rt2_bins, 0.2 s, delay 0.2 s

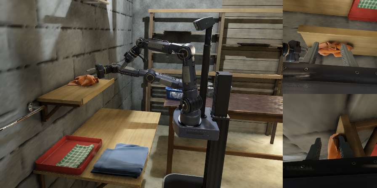R 862 -8 438, 76 63 -15, -12 -10 -99, 39. L 553 124 520, 62 0 -79, 1 100 0, 50. Base. Camera 164 1638 770, 16 -95 -27, -99 -17 2

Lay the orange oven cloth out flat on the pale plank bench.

0 128 128 128 128 128 128 186 128 128 128 128 128 128 140 128 128 128
